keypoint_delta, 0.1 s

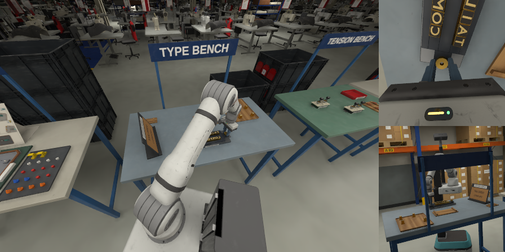R 267 695 607, 0 100 0, -48 0 88, 26. Base. Head -77 46. Camera 747, 0 72 70, 100 0 0

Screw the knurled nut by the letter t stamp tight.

R500500500486500521515500478
